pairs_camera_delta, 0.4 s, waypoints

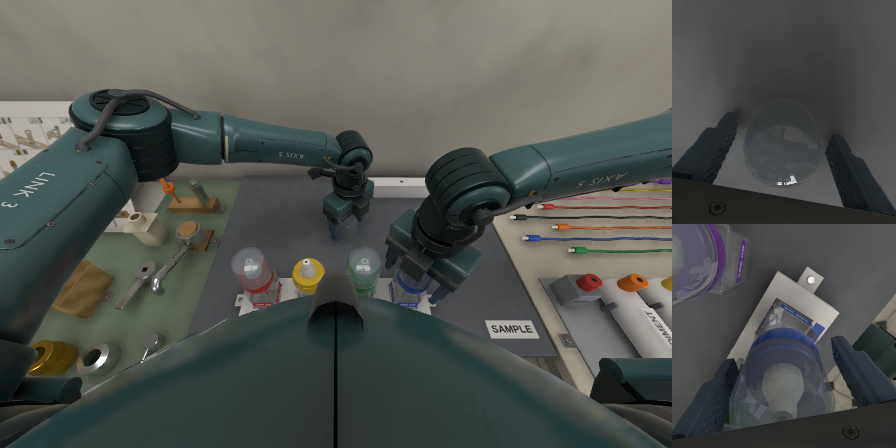R 129 92 403, 0 61 79, 71 55 -43, 78. L 28 4 583, 1 61 79, 71 -56 43, 75. Base. Head 0 52. Camera 482, 0 -62 -79

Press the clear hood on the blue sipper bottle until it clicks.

R: position x=+0 y=+12 z=+16 rotation rx=+0.0 ry=-0.1 rz=+0.1 | L: position x=+0 y=+0 z=+0 | head pan=-0.1 tilt=-0.1
